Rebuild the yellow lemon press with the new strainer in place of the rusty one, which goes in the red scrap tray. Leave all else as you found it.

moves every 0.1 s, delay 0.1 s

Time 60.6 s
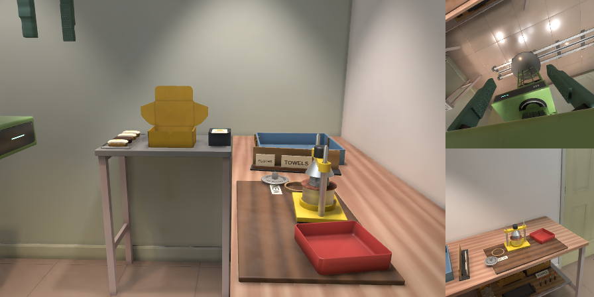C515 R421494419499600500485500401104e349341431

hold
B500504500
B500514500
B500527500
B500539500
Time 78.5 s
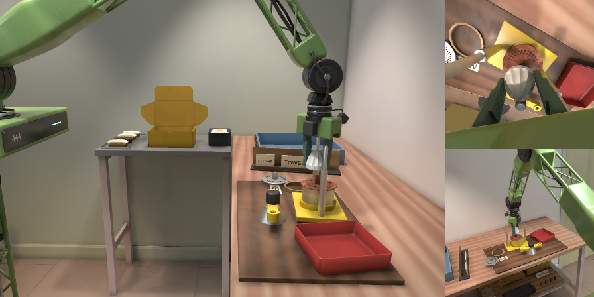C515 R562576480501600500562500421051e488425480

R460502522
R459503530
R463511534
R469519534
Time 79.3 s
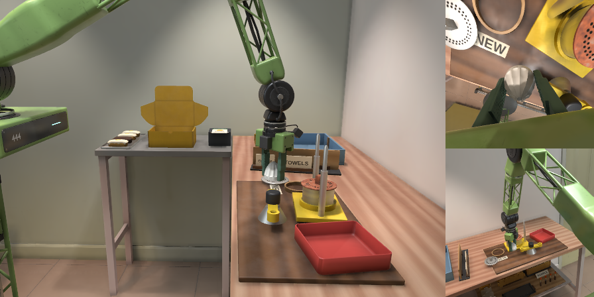C515 R537593499500600500562500421051e487423495

R500532501
R500522500
R500513500
R500509500
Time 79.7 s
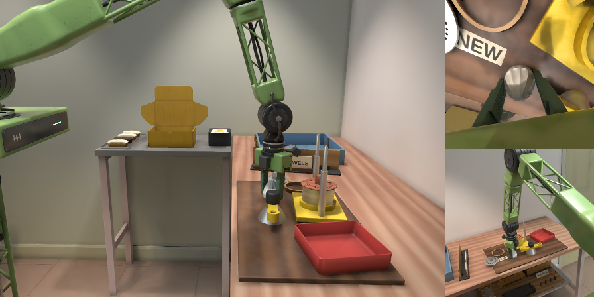C515 R537606500500600500562500421051e493434496

R500505500
hold
hold
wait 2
R500501500500500500512
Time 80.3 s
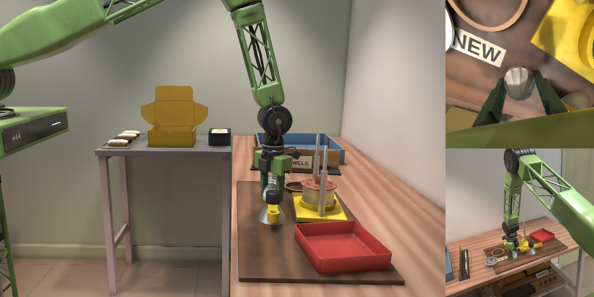C515 R537607500500600500562500421051e494436496

hold
hold
hold
hold
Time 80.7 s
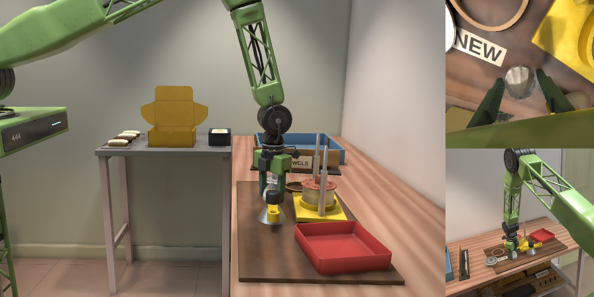C515 R537607500500600500562500421063e494436496

hold
R500500500
R500493500
R500480500
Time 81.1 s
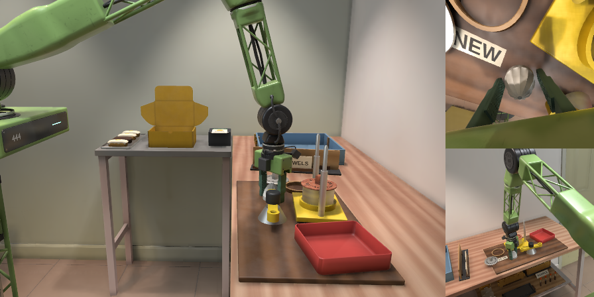C515 R537606500500600500562500421064e494436496

R500464500
R501453498
R504447495
R511451487
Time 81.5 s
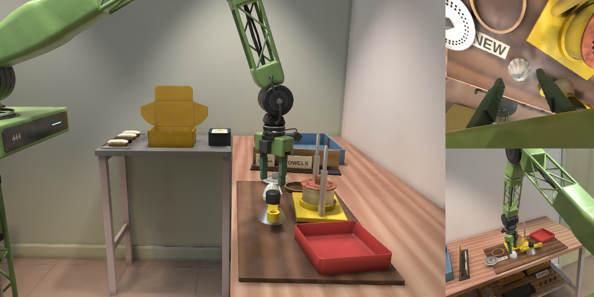C515 R537590499500600500562500421064e488425495

R521462476
R530478466500500500468
R537491462
R540499466
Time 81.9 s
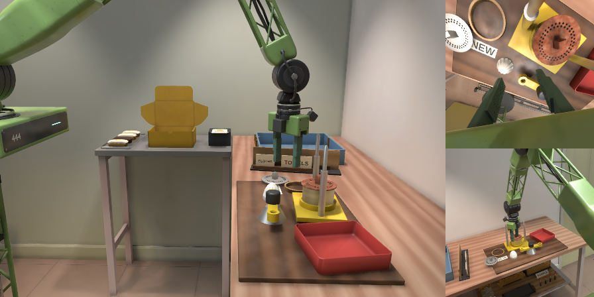C515 R547576488500600500562500421056e482416488

R543501476
R537500486
R527500493
R515500497
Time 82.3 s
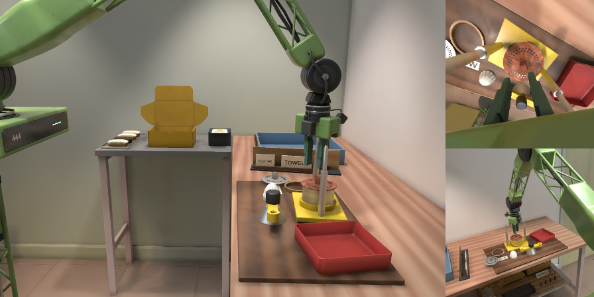C515 R564576479500600500562500421032e488424480

hold
R501500500500500500500
R500500500
hold
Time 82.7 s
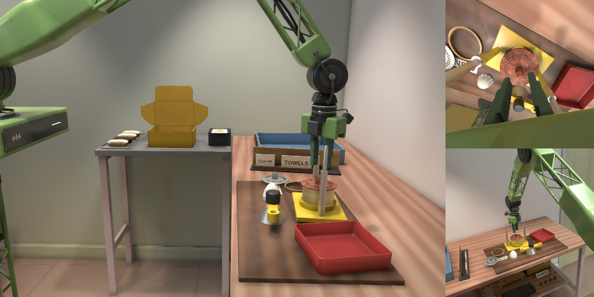C515 R566576478500600500562500421032e489426480

hold
hold
R500504500
R500510500
R500518500
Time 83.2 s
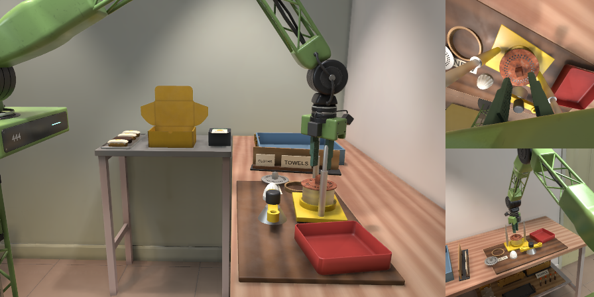C515 R566577478500600500562500421032e489427480

R500523500
R500523500
R500518500
R500511500
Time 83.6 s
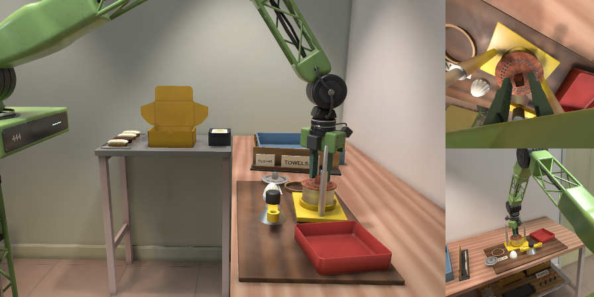C515 R566587478500600500562500421032e493434480

R500507500
hold
R500501500
R500501500500500500468
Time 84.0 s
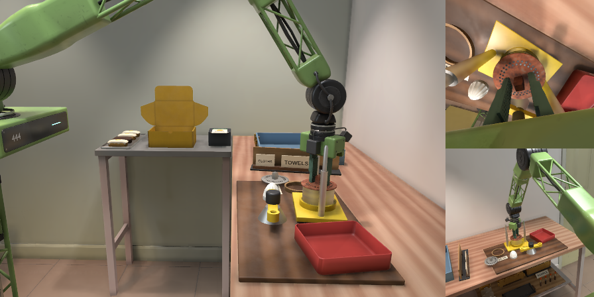C515 R566588478500600500562500421032e494435480

hold
hold
hold
hold
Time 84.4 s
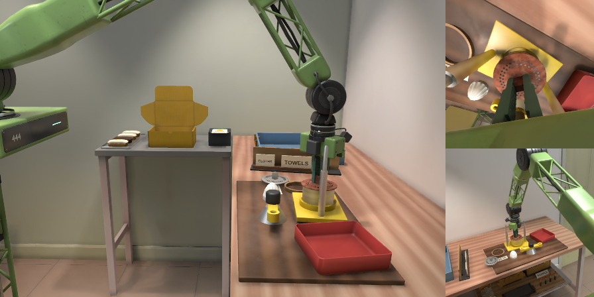C515 R566589478500600500562500421014e494435480

hold
R500497500
R500491500
R500483500
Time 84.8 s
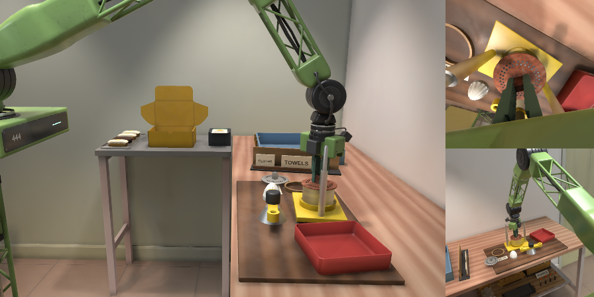C515 R566587478500600500562500421014e493434480

R500474500
R500473500
R500478500
R500488500
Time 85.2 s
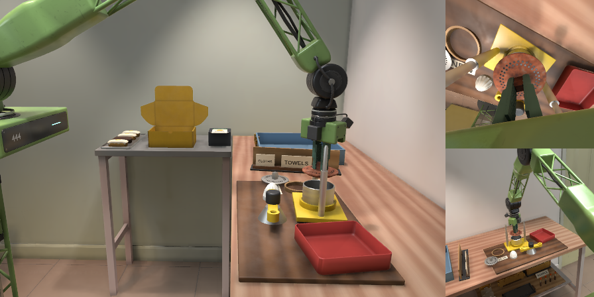C515 R566578478500600500562500421014e490428480

hold
hold
hold
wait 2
R494500500
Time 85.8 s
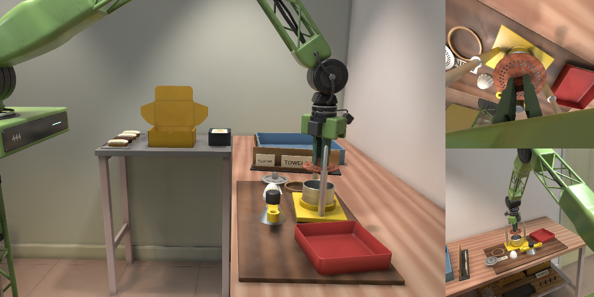C515 R566576478500600500562500421014e489426480

R486500500
R473499498
R464499494
R461499482
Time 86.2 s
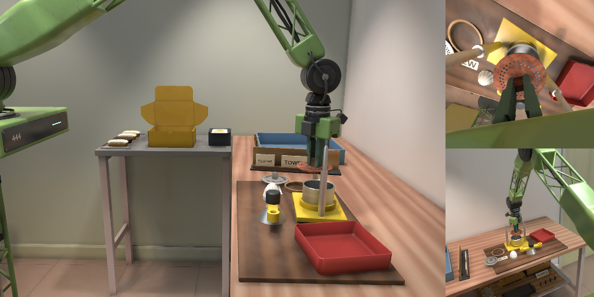C515 R560576478500600500562500421014e487423480

R465499468
R475500456
R486501450
R499502449
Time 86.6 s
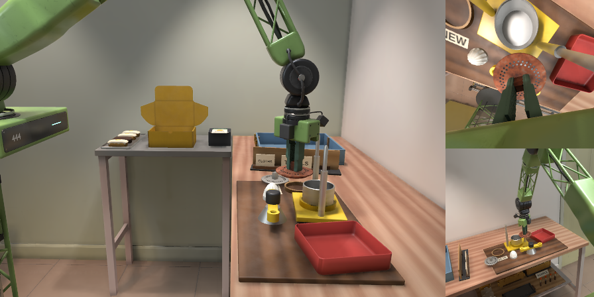C515 R546576466501600500562500421014e482416471

R510504449
R520505451
R525507454
R528509455
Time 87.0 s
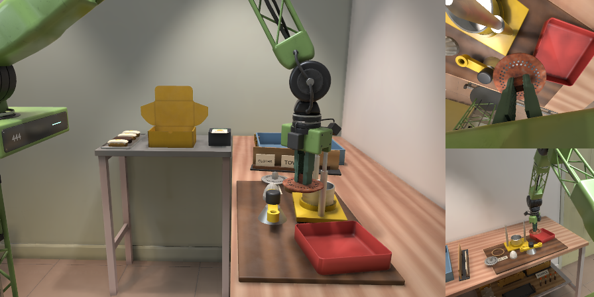C515 R550578442500600501562501421014e484423453

R528512457
R523523464
R518535473
R511542485
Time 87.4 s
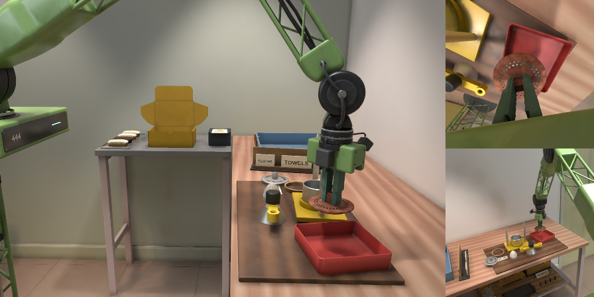C515 R560584426500600501562501421014e488432445

R504542494
R500532500
R500522501
R500513501
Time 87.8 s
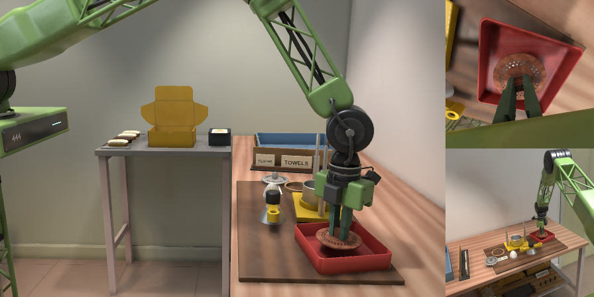C515 R563602422500600500562500421014e494448441

R500509500
R500505500
hold
hold
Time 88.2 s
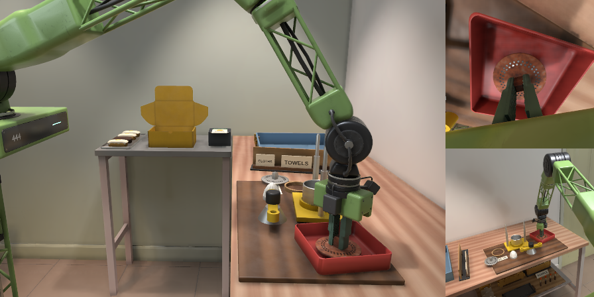C515 R563605422500600500562500421014e495450441

hold
hold
R500501500500500500511
hold
hold
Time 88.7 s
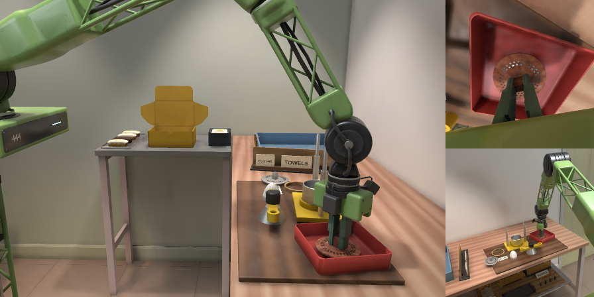C515 R563605422500600500562500421020e495450441

hold
R500498500
R500492500
R500480500
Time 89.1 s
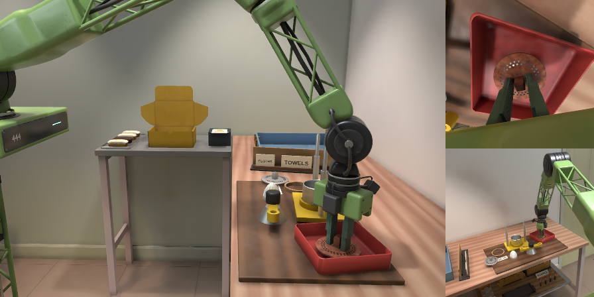C515 R563603422500600500562500421025e494448441

R500467501
R498457504
R495452511
R489457522
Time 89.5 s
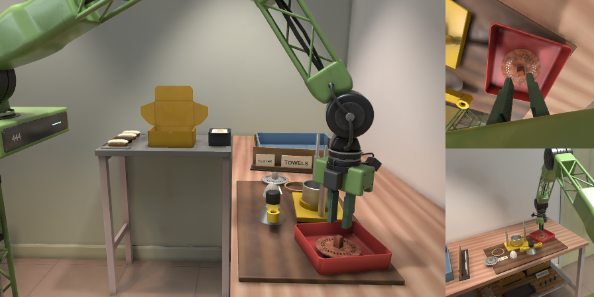C515 R562589423500600500562500421025e491440442

R484469534
R480481543500499500508
R477490547
R478493549500499501500
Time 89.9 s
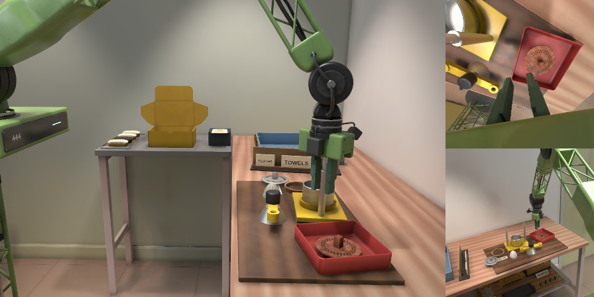C515 R555577439501600500562499422030e485425452

R480495550
R484496551
R487497552500499500500
R492498553
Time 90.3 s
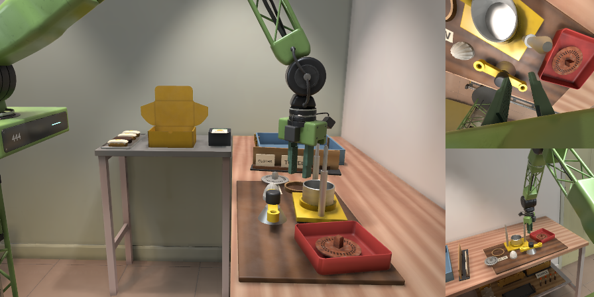C515 R547575460500600500563500422033e482417466

R496499554
R500500554501499500500
R501500554
R500500554
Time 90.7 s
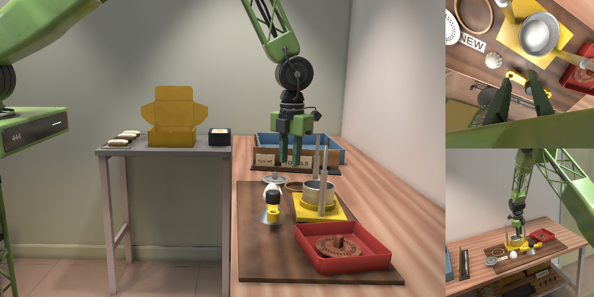C515 R546575486501600500564500423033e482415485

R500501554500499500500
R500502554
R500502554
R499503554501499500500
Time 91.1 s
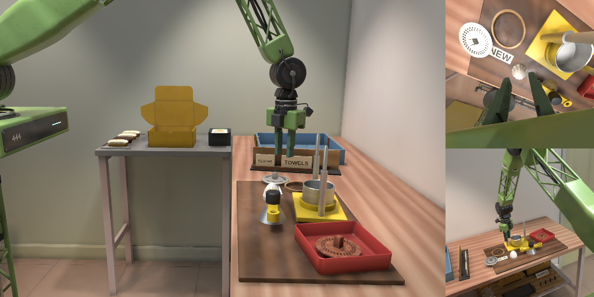C515 R546575510500600500565500424033e481416501

R499504554
R498509552
R498518548500499500500
R498528537
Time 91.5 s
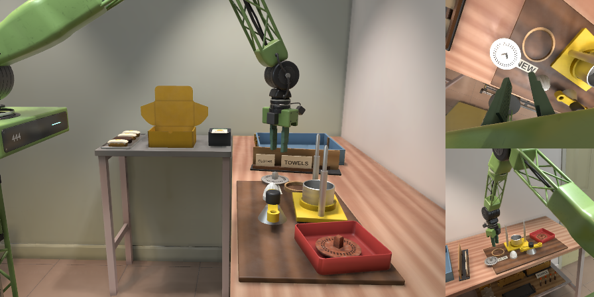C515 R545578529500600500565500424033e481418513

R499537522
R500535509
R500525502
R500513500
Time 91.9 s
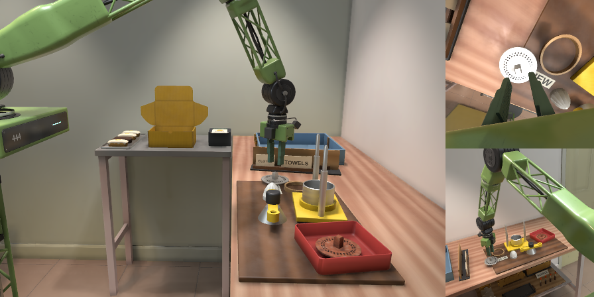C515 R545592538500600500566500425033e486429522

hold
hold
hold
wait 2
R500506501500503501500
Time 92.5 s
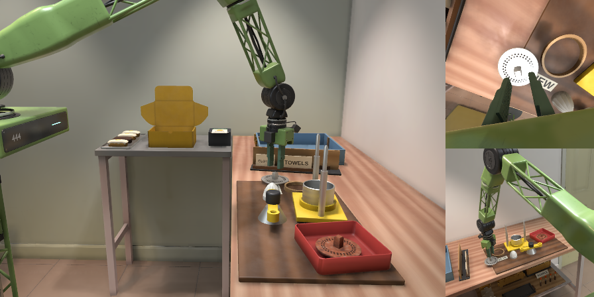C515 R545594538500600500566500425033e487432522

R500513503499506501500
R501521503499506500500
R500523502500504500500
R500518500
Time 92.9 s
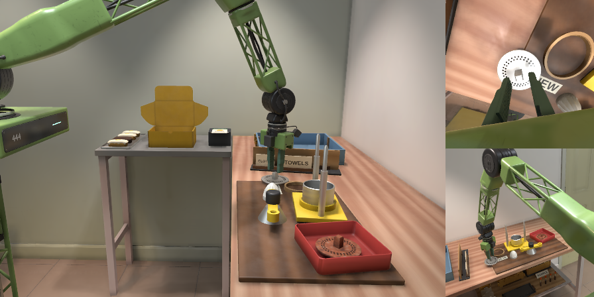C515 R545599539500600499561500421033e489436524

R500510500
hold
R500501500
R500501500500500500467
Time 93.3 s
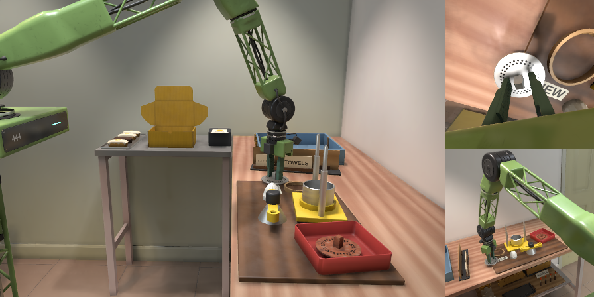C515 R545604539499600500560500420033e491440524

R500500500
hold
hold
hold
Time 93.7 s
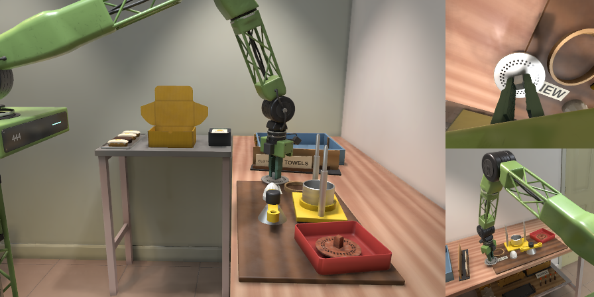C515 R545604539499600500560500420014e491440524

hold
R500499500
R500494500
R500486500
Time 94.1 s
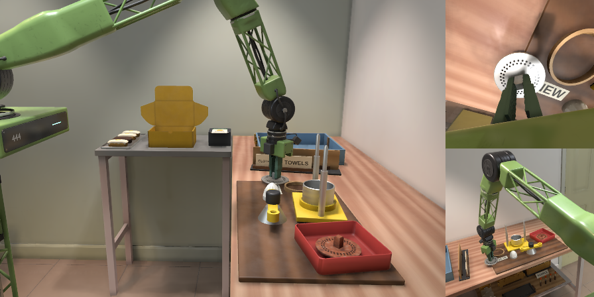C515 R545604539499600500560500420014e490439524

R500474500
R500466500
R500470500
R500480500
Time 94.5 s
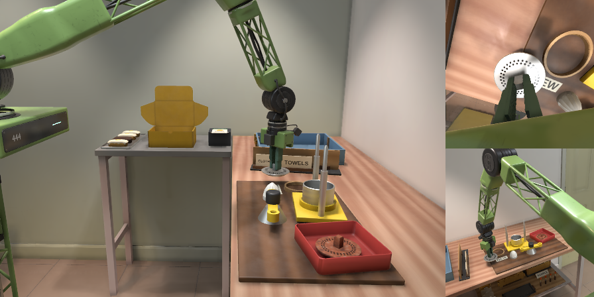C515 R545595539500600500560500420014e487432523

R501491500
hold
R500500500
hold
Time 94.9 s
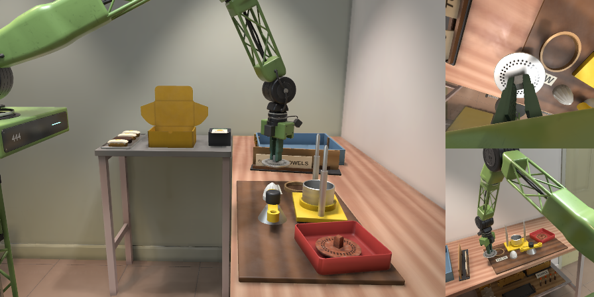C515 R545589539499600500560500420014e485429522

hold
R500494500
R500487500
R500475496
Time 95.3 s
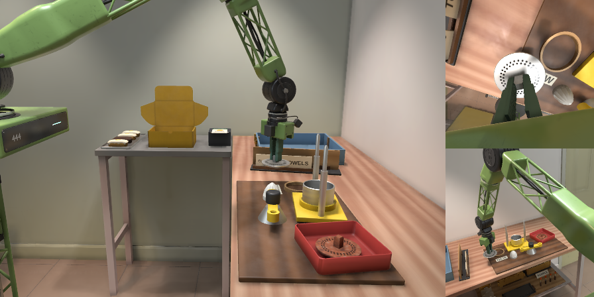C515 R545588539499600500560500420014e484427522

R501468490
R502471475500499500500
R503481460
R504492451
